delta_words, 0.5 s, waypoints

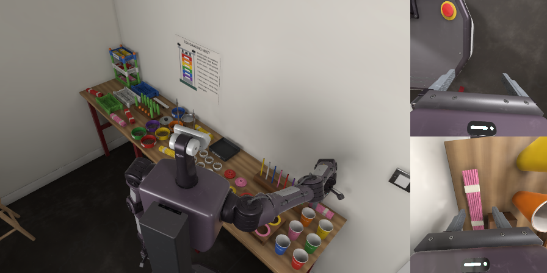R 601 1265 898, 0 100 0, -72 0 -69, 62. L -325 1708 782, 0 100 0, -91 0 42, 110. Base. Camera 2101, 0 66 75, 100 0 0

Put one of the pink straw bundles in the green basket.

R down 28 tipaway 0 L right 0 tipaway 0 B500500500
